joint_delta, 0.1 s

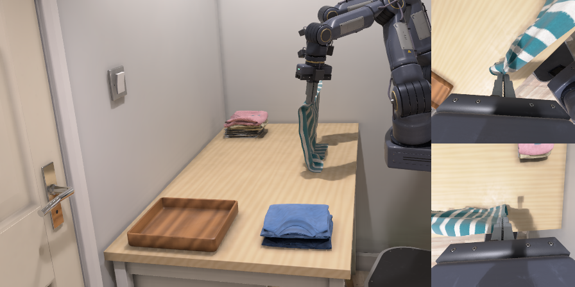R joints -51 30 -16 84 -14 68 26, 454 27 301, 22 6 -97, 25 -97 -1, 2. L joints -64 51 -117 109 -140 -74 77, 371 320 259, 14 4 -99, -68 -72 -12, 3. Torso joints 482. Base. Camera -239 1929 634, 51 -81 -28, -86 -51 -8

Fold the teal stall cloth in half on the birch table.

R521539500479502473488500 L550501556481523522504499 B500500500
